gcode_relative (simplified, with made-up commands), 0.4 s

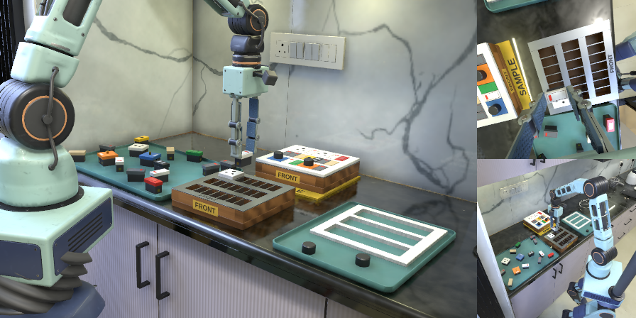R 395 -292 122, 0 0 -100, -89 45 0, 43. Base. Camera -719 -489 421, 94 18 -28, 19 -98 3

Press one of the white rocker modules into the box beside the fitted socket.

G91 G1 X0.8 Y-0.2 Z-19.7 A0.0 B0.0 C0.0 S33.5
